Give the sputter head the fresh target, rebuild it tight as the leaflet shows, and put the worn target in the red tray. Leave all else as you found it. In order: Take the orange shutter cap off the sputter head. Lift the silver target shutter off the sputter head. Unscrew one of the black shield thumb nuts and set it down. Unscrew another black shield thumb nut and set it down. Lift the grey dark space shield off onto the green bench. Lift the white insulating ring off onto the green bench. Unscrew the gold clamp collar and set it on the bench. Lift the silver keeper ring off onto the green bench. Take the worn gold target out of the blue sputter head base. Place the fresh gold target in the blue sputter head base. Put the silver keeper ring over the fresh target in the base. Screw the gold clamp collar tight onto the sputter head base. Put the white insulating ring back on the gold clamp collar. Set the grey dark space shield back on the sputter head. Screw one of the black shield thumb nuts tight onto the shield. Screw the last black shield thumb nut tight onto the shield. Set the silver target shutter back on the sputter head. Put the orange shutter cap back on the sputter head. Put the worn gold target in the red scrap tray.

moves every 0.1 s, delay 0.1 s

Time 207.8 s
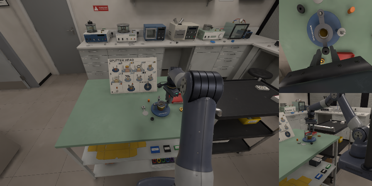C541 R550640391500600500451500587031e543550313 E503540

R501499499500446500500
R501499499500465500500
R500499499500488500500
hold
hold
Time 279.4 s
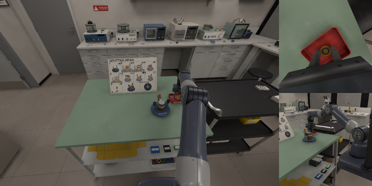C541 R578659419502600506597499476038e558582335 E503540

hold
hold
hold
R500484499
R500468498501500500540
R498458492500500500540
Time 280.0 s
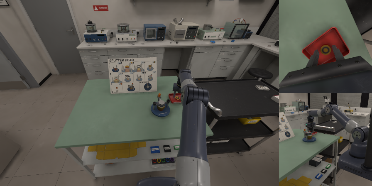C541 R578655419502600507597499476047e557581335 E502540

R496456484499500501540
R494453475499500501540
R493455468498500501540
R492458464497500501534
R491461462496500501500
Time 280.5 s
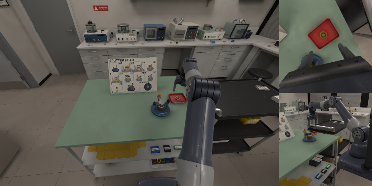C541 R575631407501600505597500476090e555564325 E503540

R492468466496500501500
R494477475
R497489487
R499496495499500500500
hold
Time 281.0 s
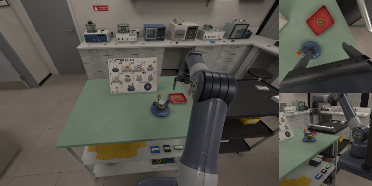C541 R572619394500600501597500476110e552551313 E503540

hold
hold
hold
hold
hold
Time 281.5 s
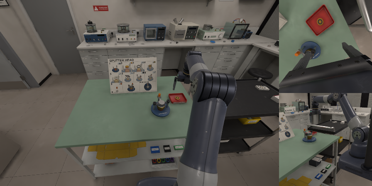C541 R572619394500600500597500476110e552551313 E503540

hold
hold
hold
